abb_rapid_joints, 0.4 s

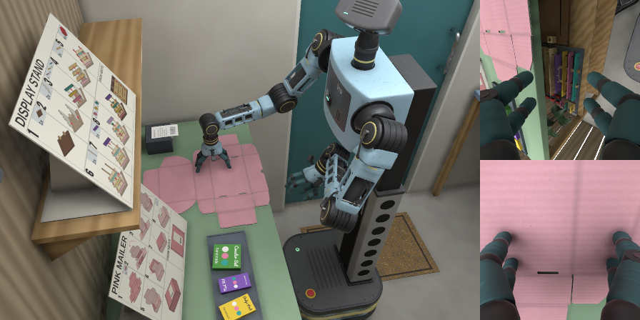R joints 26 11 -18 65 17 -87 10, 520 -217 834, -1 0 -100, 100 1 -1, 112, tips 19 -64 132, 19 69 130, -19 69 130, -19 -64 132. L joints 24 16 -111 110 -19 -100 108, 224 11 864, 61 0 -79, -79 0 -61, 61, tips 19 39 131, 19 -39 131, -19 -39 131, -19 39 131. Torso joints 844. Base. Camera 569 1006 2068, -9 -70 -70, -99 15 -2
T_ROB_R: MoveAbsJ [25.6,10.6,-17.7,64.6,17.3,-86.6,10.3], vmax, fine, tool0;
T_ROB_R: g_MoveTo 111.7;
T_ROB_R: Set_thumb [18.6,-64.0,131.8];
T_ROB_R: Set_index [18.6,68.6,130.0];
T_ROB_R: Set_middle [-18.6,68.5,130.0];
T_ROB_R: Set_ring [-18.6,-63.8,131.6];
T_ROB_L: MoveAbsJ [24.4,16.1,-110.8,110.3,-18.8,-100.4,107.6], vmax, fine, tool0;
T_ROB_L: g_MoveTo 61.5;
T_ROB_L: Set_thumb [18.6,38.9,131.1];
T_ROB_L: Set_index [18.6,-38.7,131.1];
T_ROB_L: Set_middle [-18.6,-38.7,131.1];
T_ROB_L: Set_ring [-18.6,38.7,131.1];
Set_torso [844.2];
Set_base [0.0,0.0,0.0];

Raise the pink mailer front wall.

T_ROB_R: MoveAbsJ [8.1,15.8,-16.0,86.6,17.6,-89.7,13.6], vmax, fine, tool0;
T_ROB_R: Set_thumb [18.6,-64.9,131.3];
T_ROB_R: Set_index [18.6,64.4,131.9];
T_ROB_R: Set_middle [-18.6,64.4,131.9];
T_ROB_R: Set_ring [-18.6,-65.1,131.4];
T_ROB_L: MoveAbsJ [23.5,15.6,-110.8,106.2,-19.3,-97.2,108.8], vmax, fine, tool0;
T_ROB_L: g_MoveTo 61.9;
T_ROB_L: Set_thumb [18.6,39.2,131.1];
T_ROB_L: Set_index [18.6,-39.1,131.1];
T_ROB_L: Set_middle [-18.6,-39.1,131.1];
T_ROB_L: Set_ring [-18.6,39.1,131.1];
Set_base [-0.2,0.0,0.0];
